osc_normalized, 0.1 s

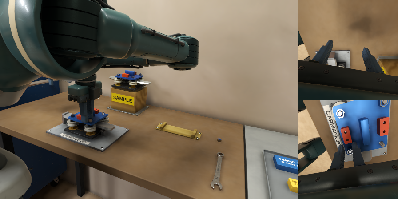R 268 -49 82, 0 0 -100, 100 0 0, 19. L 387 201 152, 0 0 -100, 97 -26 0, 70. Base. Camera -208 -483 365, 87 38 -32, 41 -91 6

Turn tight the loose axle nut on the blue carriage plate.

[0.016, -0.038, 0.000, 0.000, 0.000, 0.000, 0.67, 0.000, 0.000, 0.000, 0.000, 0.000, 0.000, -0.28, 0.000, 0.000, 0.000]
